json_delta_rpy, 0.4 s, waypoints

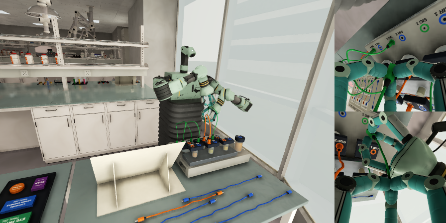R 376 45 343, 8 42 -90, 15 89 43, 0, tips 0 -7 133, 7 3 133, -5 5 133. L 346 33 217, -7 -56 -82, 6 82 -57, 12, tips 0 14 133, 12 -7 133, -12 -7 134. Base. Camera 1248 -634 658, -87 36 -33, 37 93 4

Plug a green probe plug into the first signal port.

{"right": {"position": {"x": -0.8, "y": 0.0, "z": 0.4}, "rotation": {"roll": -0.4, "pitch": 0.2, "yaw": 0.2}, "grip": 0.11, "thumb": {"thumb_x": 0.0, "thumb_y": 17.5, "thumb_z": -15.1}, "index": {"index_x": -22.7, "index_y": -12.0, "index_z": -22.7}, "middle": {"middle_x": 21.2, "middle_y": -13.8, "middle_z": -22.9}}, "left": {"position": {"x": 0.7, "y": -0.2, "z": -0.9}, "grip": 0.00, "thumb": {"thumb_x": 0.0, "thumb_y": -14.6, "thumb_z": -12.6}, "index": {"index_x": -20.4, "index_y": 10.8, "index_z": -18.7}, "middle": {"middle_x": 21.2, "middle_y": 12.0, "middle_z": -19.3}}}
